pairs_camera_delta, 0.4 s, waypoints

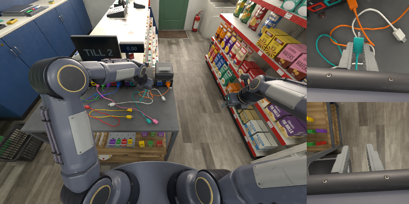R 382 18 616, 0 31 95, 100 -1 1, 31. L -44 -77 749, 15 34 93, 91 33 -26, 17. Base. Head 0 52. Camera 1505, 0 -62 -79

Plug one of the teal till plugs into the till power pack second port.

R: position x=+0 y=+0 z=+0 | L: position x=-14 y=-17 z=+48 rotation rx=+0.3 ry=-15.1 rz=-19.2 grip=-17 | head pan=-0.1 tilt=-0.1
